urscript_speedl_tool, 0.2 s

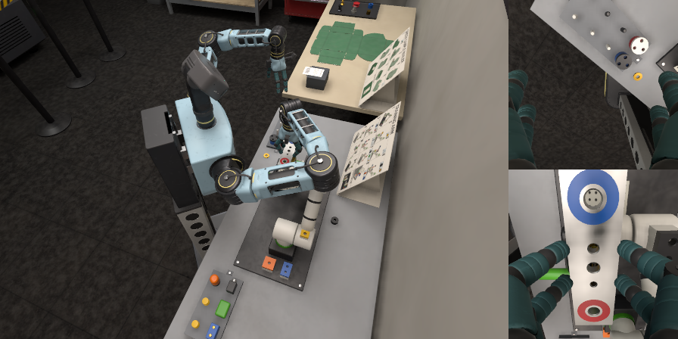R 92 913 786, 0 100 0, 93 0 -36, 40, tips 18 -28 131, 19 29 131, -19 29 131, -19 -28 131. L 59 835 1144, 0 100 0, 32 0 -95, 112, tips 19 66 131, 19 -66 131, -19 -66 131, -19 66 131. Base. Camera 1896, -5 80 60, 100 6 0

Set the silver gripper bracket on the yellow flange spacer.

speedl(in_tool([-0.004, 0.002, 0.000, 0.00, 0.00, 0.00]), a=5) # right
rq_move(197) # right
set_thumb([0.000, 0.000, 0.000]) # right
set_index([0.000, 0.000, 0.000]) # right
set_middle([0.000, 0.000, 0.000]) # right
set_ring([0.000, 0.000, 0.000]) # right
speedl(in_tool([0.000, 0.000, 0.000, 0.00, 0.00, 0.00]), a=5) # left
rq_move(0) # left
set_thumb([0.000, 0.000, 0.000]) # left
set_index([0.000, 0.000, 0.000]) # left
set_middle([0.000, 0.000, 0.000]) # left
set_ring([0.000, 0.000, 0.000]) # left
set_base([0.000, 0.000, 0.00])
